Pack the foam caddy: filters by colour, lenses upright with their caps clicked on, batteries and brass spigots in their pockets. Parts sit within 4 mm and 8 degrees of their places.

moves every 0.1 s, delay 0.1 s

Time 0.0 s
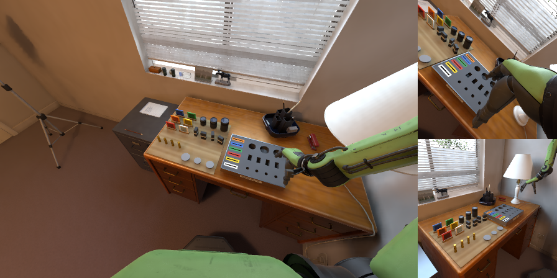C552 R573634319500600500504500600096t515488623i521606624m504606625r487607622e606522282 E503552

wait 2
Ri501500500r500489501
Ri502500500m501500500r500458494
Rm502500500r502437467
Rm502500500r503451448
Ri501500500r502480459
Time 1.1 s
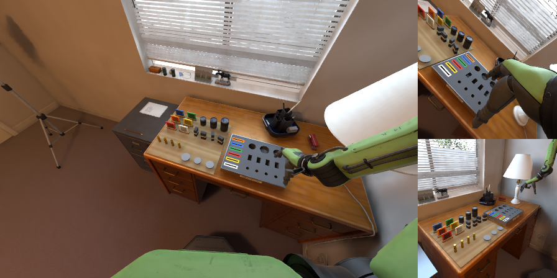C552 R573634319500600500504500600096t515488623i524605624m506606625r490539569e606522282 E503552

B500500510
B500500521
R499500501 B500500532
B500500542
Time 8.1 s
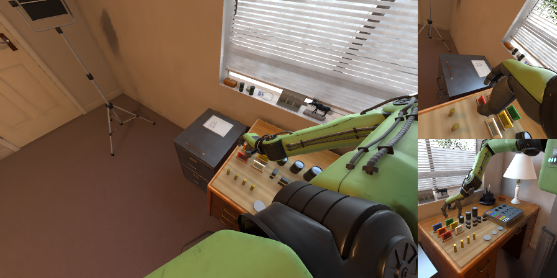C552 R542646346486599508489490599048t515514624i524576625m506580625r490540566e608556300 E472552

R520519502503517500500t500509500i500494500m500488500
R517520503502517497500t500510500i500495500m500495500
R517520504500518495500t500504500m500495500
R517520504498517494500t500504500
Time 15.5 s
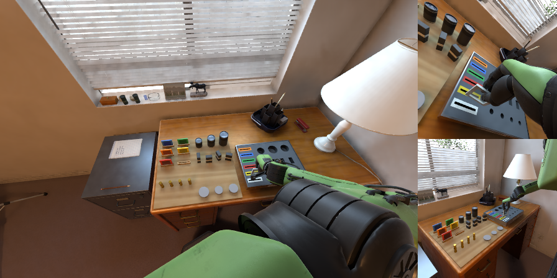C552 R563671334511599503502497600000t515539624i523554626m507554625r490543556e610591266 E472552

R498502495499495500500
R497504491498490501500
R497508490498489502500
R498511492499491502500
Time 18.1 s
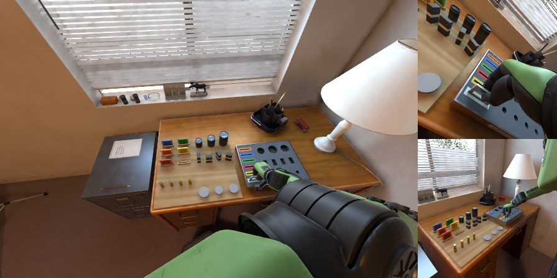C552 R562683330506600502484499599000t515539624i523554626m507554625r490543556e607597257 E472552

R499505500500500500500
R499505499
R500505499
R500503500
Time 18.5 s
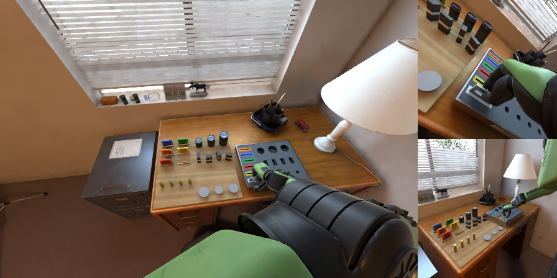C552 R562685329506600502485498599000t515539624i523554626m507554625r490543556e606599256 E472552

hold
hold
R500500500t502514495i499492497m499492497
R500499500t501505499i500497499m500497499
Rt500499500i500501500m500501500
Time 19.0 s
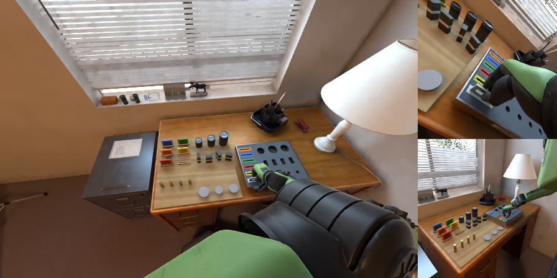C552 R562685330506600503485498599001t516538624i524554626m507554626r490543556e606600256 E472552

R500497500t500498500i499502500m500502500
R500491500t500497500i500503500m500503500
R498484501t500497500i500504500m500504500
R488476505501499501500t500497500i500505500m500505500r500498504
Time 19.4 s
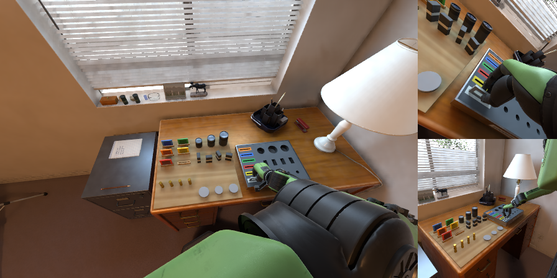C552 R562682330506600502484499599007t515535624i524557626m507557626r490543556e608596258 E472552

R477472510503498502500r500497506
R466477515506499505500t500497500i500504500m500504500r500498507
R459484518507501508500r500500506
R455490520507502509500r500500504
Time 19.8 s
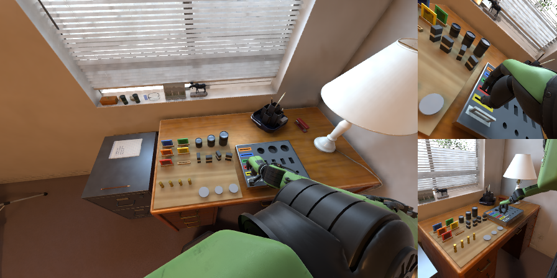C552 R548672336499600510484490598015t515532624i524562626m507562626r490540564e605601259 E472552

R454493521506502508500
R453495522505503508500m499500500
R454495522503503507500
R453496522501503507500
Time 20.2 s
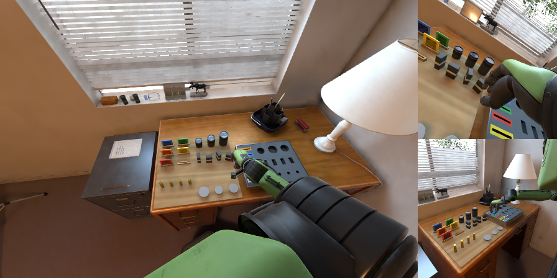C552 R528669345488598517490482598016t515531624i524563626m506563626r490540566e585621257 E472552

R454498522500503506500
R454499522498502505500
R453499523497501505500
R453499523496500504500
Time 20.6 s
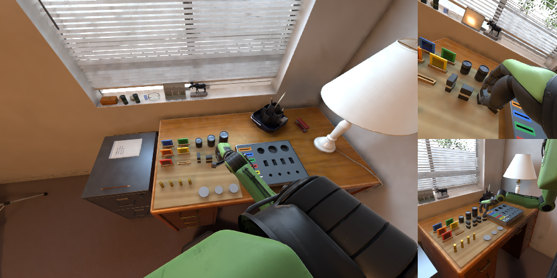C552 R507669355481597515495484598016t515531624i524563626m506563626r490540566e560632262 E472552

R453500522496499504500
R453501522495498504500
R453502522495498503500
R453502522495497503500
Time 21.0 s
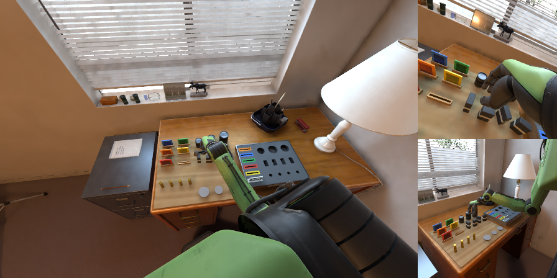C552 R487669364475597507493491599017t515531624i524563626m506563626r490540566e538634273 E472552

R453504522495497502500
R454506522495497502500
R456507521495497502500
R467509516497497501500
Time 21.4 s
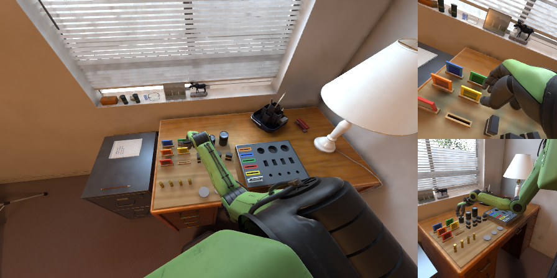C552 R467672373472596498488499599017t515531624i524563626m506563626r490540566e520629286 E472552

R479510510498498501500
R490507504
hold
hold
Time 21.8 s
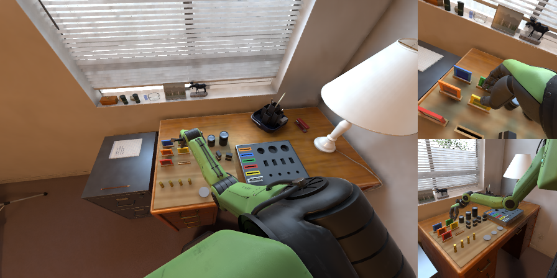C552 R461675376471596496486500599017t515531624i524563626m506563626r490540566e516626290 E472552

hold
hold
hold
R501509500
R501518500
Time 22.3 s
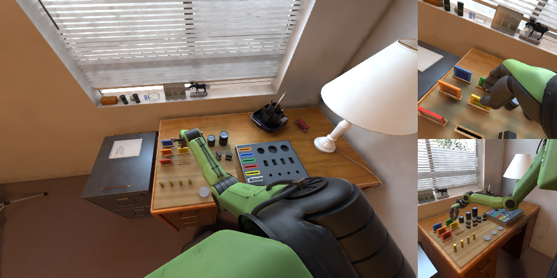C552 R461676376471596496486500599017t515531624i524563626m506563626r490540566e516626290 E472552

R501523501500499499500
R500521501t500504500i500495500m500495500
R500516500i500494500m500494500
R500510500t500504500i500493499m500494499
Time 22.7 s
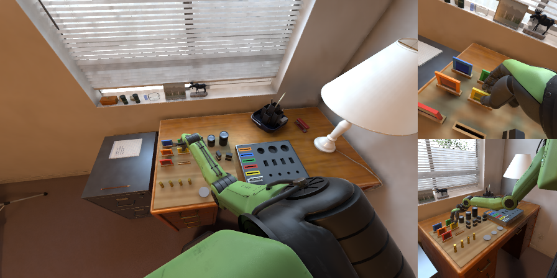C552 R461685376472596495486501599010t515534624i524559626m506559626r490540566e515625291 E472552

R500505500t500504500i500493499m500494499
R500502500t500504500i500494500m500495500
Rt500504500i500495500m500496500
Rt500504499i499498499m500499499
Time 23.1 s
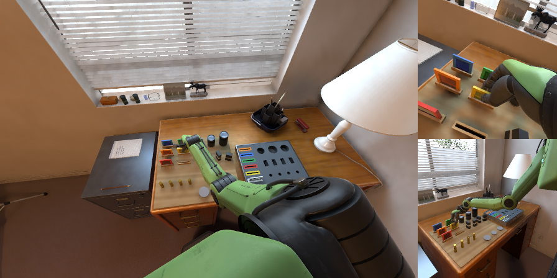C552 R461686376472596496486500599002t515536625i524553626m506553626r490540566e515625292 E472552

Rt501512495i498496497m500496497r500500498
Rt502520492i498492496m500493496r500500497
Rt502520491i498490495m499491495r500500497
Rt502519492i498489496r500500497
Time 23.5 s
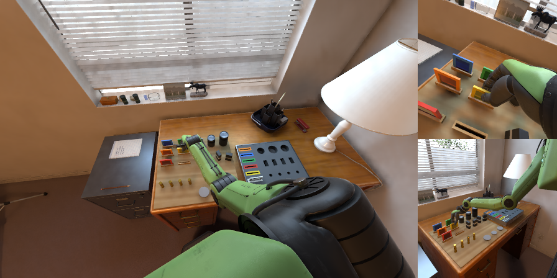C552 R461686376472596496486500599000t516538624i524554625m507554625r490540563e515625292 E472552

R500498500r500500497
R500491500r500500497
R502482499r500501497
R509470497502501501500
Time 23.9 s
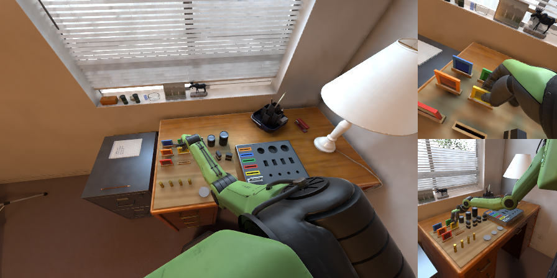C552 R461683376472596496486500599000t515538624i524553625m505553624r490540559e516626290 E472552

R518462493504503502500
R531466487507505503500r500501498
R542474483509506503500
R549484480510506503500
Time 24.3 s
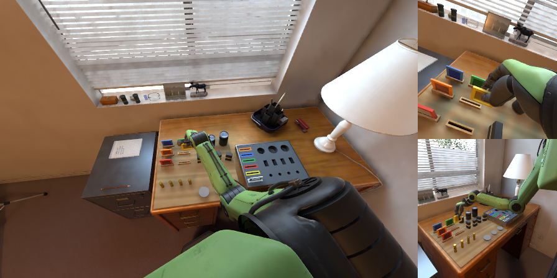C552 R474668372469595507492490599000t515538624i524553625m505553624r490542557e528632280 E472552

R551490479510506504500r500501499
R552494479510505504500
R552496479510504504500
R553499479508502503500
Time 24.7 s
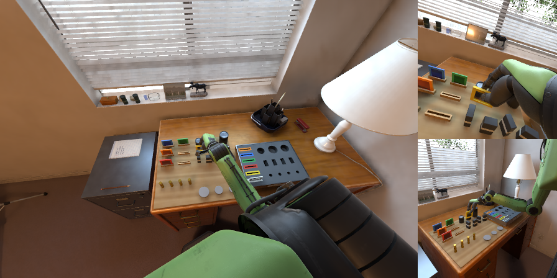C552 R496665363465591524501475597000t515538624i524553625m505553624r490543556e552634265 E472552

R553500480507500502500
R553502480505498502500
R552503480502496501500
R552504481499495499500
